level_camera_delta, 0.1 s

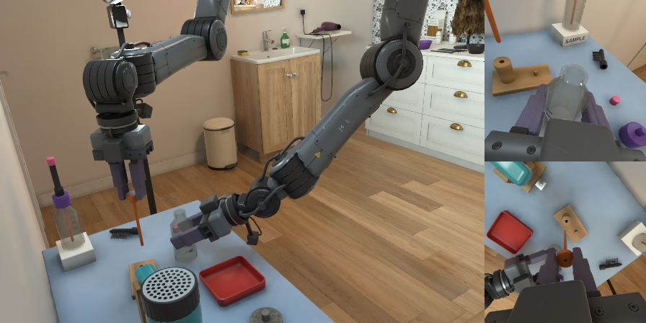R -234 338 704, 0 100 0, -99 0 13, 23. L -173 493 792, -89 43 11, 12 0 99, 50. Base. Camera 555, -3 39 92, 100 8 0

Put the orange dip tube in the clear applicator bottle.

R519487525501530500496 L500500500500500500491 B500500500
